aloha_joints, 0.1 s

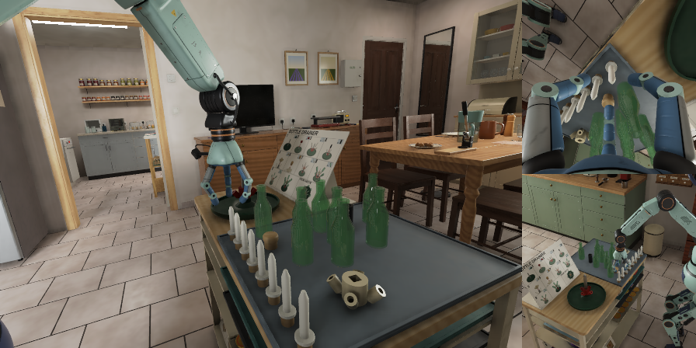R joints -16 31 97 -4 43 20, 478 146 135, 0 0 -100, 100 -1 0, 62, tips 0 -39 146, 34 20 146, -34 20 146. Torso joints 232. Base. Camera 166 -415 344, 59 78 -23, 79 -61 -6
[-0.283, 0.544, 1.691, -0.067, 0.749, 0.343, 0.44, 0.000, -0.039, 0.146, 0.034, 0.020, 0.146, -0.034, 0.020, 0.146, 0.232, 0.000, 0.000, 0.000]

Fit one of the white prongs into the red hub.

[-0.284, 0.556, 1.682, -0.068, 0.751, 0.345, 0.42, 0.000, -0.036, 0.146, 0.031, 0.018, 0.146, -0.032, 0.018, 0.146, 0.232, 0.000, 0.000, 0.000]
